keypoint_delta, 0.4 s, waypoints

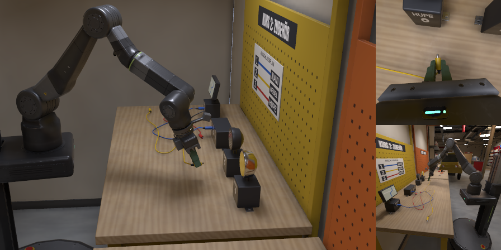R 34 675 1371, 33 94 11, 30 1 -95, 12. Base. Camera 744, 0 37 93, 100 -1 0

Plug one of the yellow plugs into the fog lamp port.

R536506396511500474497500495
